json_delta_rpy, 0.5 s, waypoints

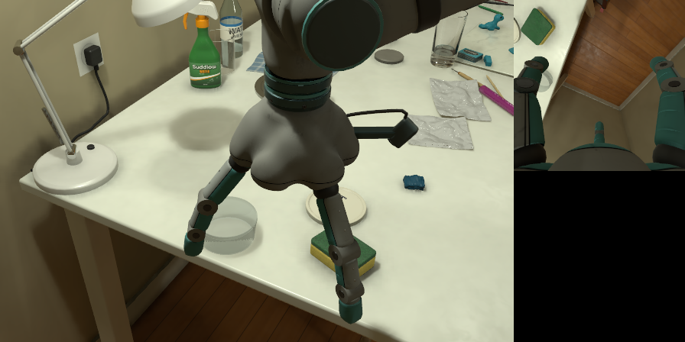R 540 330 248, 0 0 -100, 0 100 0, 184, tips 0 -105 179, 91 53 179, -91 53 179. Camera 364 723 660, 39 -70 -59, -87 -48 0

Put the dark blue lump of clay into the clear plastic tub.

{"arm": {"position": {"x": -5.1, "y": -74.0, "z": -3.2}, "grip": 0.82, "thumb": {"thumb_x": 0.0, "thumb_y": 18.0, "thumb_z": 0.1}, "index": {"index_x": -19.2, "index_y": -11.9, "index_z": 0.2}, "middle": {"middle_x": 20.2, "middle_y": -11.9, "middle_z": 0.2}}}
